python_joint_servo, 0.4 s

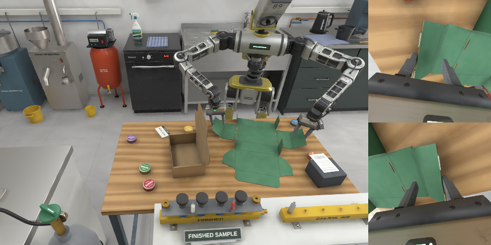R joints 69 51 -98 106 77 -60 56, 393 -174 50, 0 23 -97, -1 -97 -23, 56. L joints 74 65 -105 102 88 -55 35, 393 286 51, 1 -23 -97, 0 -97 23, 56. Torso joints 477. Base. Camera 1501 -129 883, -78 -18 -61, -23 97 1
right.servo_j([1.196, 0.895, -1.705, 1.842, 1.347, -1.039, 0.975])
right.gripper.move(0.056)
left.servo_j([1.295, 1.138, -1.826, 1.773, 1.542, -0.962, 0.604])
left.gripper.move(0.056)
torso.move(0.477)
base.move(0.000, 0.000, 0.000)

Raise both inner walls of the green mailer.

right.servo_j([1.204, 0.670, -1.761, 1.772, 1.231, -1.133, 1.181])
right.gripper.move(0.055)
left.servo_j([1.281, 0.960, -1.862, 1.795, 1.344, -1.010, 0.891])
left.gripper.move(0.055)
